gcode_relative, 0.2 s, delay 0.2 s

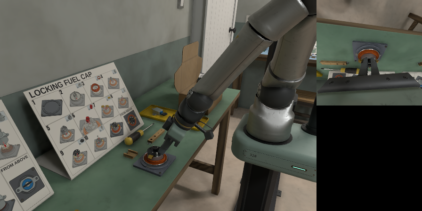R 298 -287 861, 11 -47 -87, 98 22 0, 8. Base. Camera 915 37 1327, -80 -44 -40, -49 87 1

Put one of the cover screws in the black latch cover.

G91 G1 X1.6 Y1.3 Z0.0 A0.0 B0.0 C0.0 S8.1
